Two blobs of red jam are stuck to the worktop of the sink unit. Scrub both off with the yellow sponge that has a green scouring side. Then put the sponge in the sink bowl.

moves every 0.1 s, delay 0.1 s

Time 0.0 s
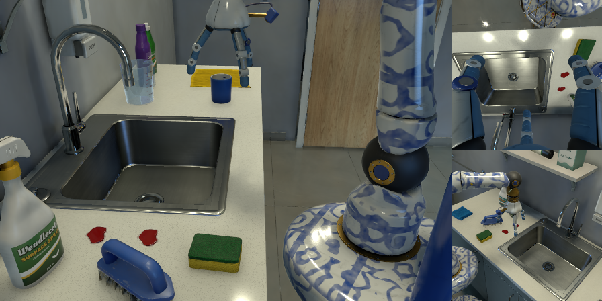C529 R500563459501600500441500419142t500418647i571541647m429541647e566505412

hold
R500502497500499500500t500506500i495497500m505497500
R500504492500497500500t500512500i490494500m510494500
R499508483500494500500t500511500i490494500m510494500
R498514472500490500500t500509499i492495499m508495499
R497519463500486500500t500502501i495497501m505497501
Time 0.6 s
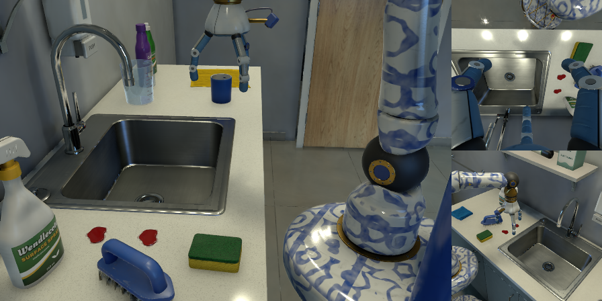C529 R500567452501600500449500414122t500431647i560534647m440534647e569504409

R497522458500485500500t500515502i479488502m521488502
R497523457500484500500t500498500i499500500m501500500
R498523457500484500500t500499499i503502499m497502499
R498523457499484500500t500495498
R497522456499484500500
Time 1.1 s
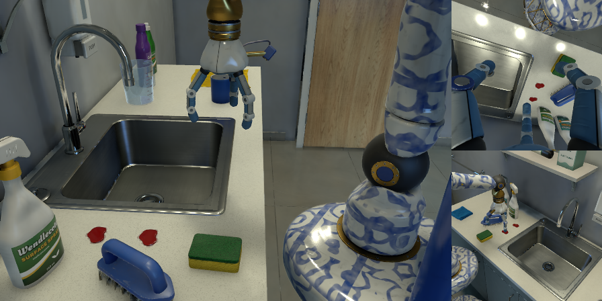C529 R498580428501600500476500403114t500433647i556532647m444532647e574504402

R497522456499484501500
R497523456499484501500
R497524457500484500500
R497524458500484500500
R497527460499484500500
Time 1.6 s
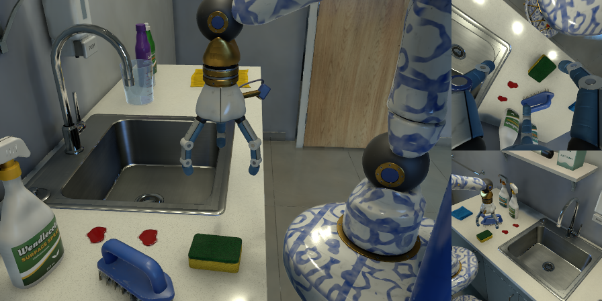C529 R497593404501600501507501400116t500434646i557533647m443533647e574504401

R498531463499484500500
R498533469499485501500
R498534477499486501500
R499529487499489501500
R499520495500493500500
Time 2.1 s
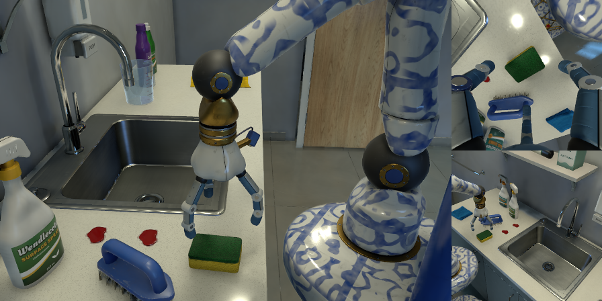C529 R496609389500600500532500405116t500434646i557533647m443533647e566505403

R500510498500496500500
hold
hold
hold
hold
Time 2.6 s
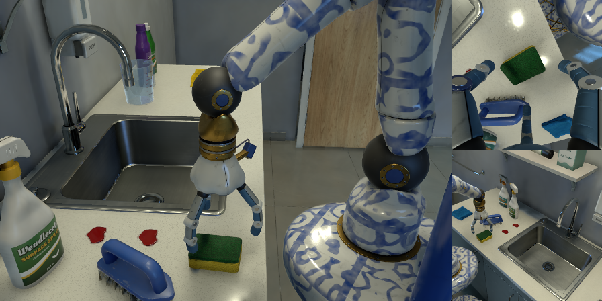C529 R496613389500600500537500407116t500434646i557533647m443533647e562505404

R500504501t500506500i498499499m502499499
R501510502t500512500i493496499m507496499
R501518503t500514500i490494500m510494500
R501524503500501500500t500508500i489494500m511494500
R501526502t500504500i489494500m511494500
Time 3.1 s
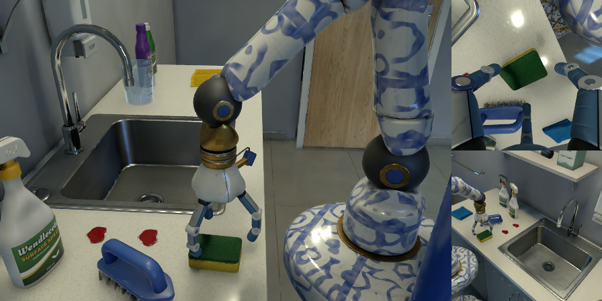C529 R496619390500600500537500407097t500446646i550529646m450529646e560506405

R501525501t500502500i490494500m510494500
R501519500t500504500i490494500m510494500
R501512500500500501500t500506500i496497500m504497500
Rt500509500i496497500m504497500
R500501500t500501500i499499500m501499500
